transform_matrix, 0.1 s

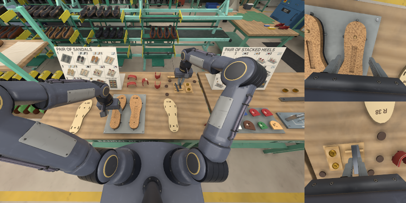R 579 -207 76, -1 -1 -100, 1 100 -1, 13. L 346 240 56, 1 1 -100, -4 100 1, 76. Base. Head 0 56. Camera 44 0 627, 56 0 -83, 0 -100 0
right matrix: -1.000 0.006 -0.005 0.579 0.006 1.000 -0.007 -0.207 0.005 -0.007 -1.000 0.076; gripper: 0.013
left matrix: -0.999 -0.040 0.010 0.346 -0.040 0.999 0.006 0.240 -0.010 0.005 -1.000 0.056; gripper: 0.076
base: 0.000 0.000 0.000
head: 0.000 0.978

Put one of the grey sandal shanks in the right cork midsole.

right matrix: -1.000 0.006 -0.006 0.553 0.006 1.000 -0.003 -0.169 0.006 -0.003 -1.000 0.080; gripper: 0.000
left matrix: -0.999 -0.041 0.008 0.343 -0.041 0.999 0.005 0.267 -0.008 0.005 -1.000 0.073
